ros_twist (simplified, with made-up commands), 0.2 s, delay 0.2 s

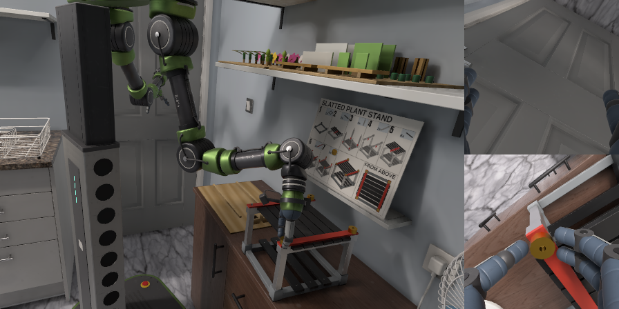R 162 -683 1009, 6 6 -100, 75 65 9, 27, tips 0 -22 144, 12 22 146, -12 23 146. L 531 685 1111, 33 34 -88, -94 6 -33, 126, tips 0 75 145, 12 -74 147, -12 -74 147. Base. Camera -440 -1066 1471, 66 68 -32, 73 -67 8

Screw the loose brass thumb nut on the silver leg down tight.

right_twist: {linear: {x: 0.003, y: -0.005, z: 0.006}, angular: {x: -0.02, y: -0.01, z: 0.62}}
right_gripper: {position: 0.020}
right_thumb: {thumb_x: 0.000, thumb_y: 0.006, thumb_z: -0.002}
right_index: {index_x: 0.000, index_y: -0.004, index_z: -0.001}
right_middle: {middle_x: 0.000, middle_y: 0.006, middle_z: 0.000}
left_twist: {linear: {x: 0.000, y: 0.000, z: 0.000}, angular: {x: 0.00, y: 0.00, z: 0.00}}
left_gripper: {position: 0.126}
left_thumb: {thumb_x: 0.000, thumb_y: 0.000, thumb_z: 0.000}
left_index: {index_x: 0.000, index_y: 0.000, index_z: 0.000}
left_middle: {middle_x: 0.000, middle_y: 0.000, middle_z: 0.000}
cmd_vel: {linear: {x: 0.000, y: 0.000}, angular: {z: 0.00}}
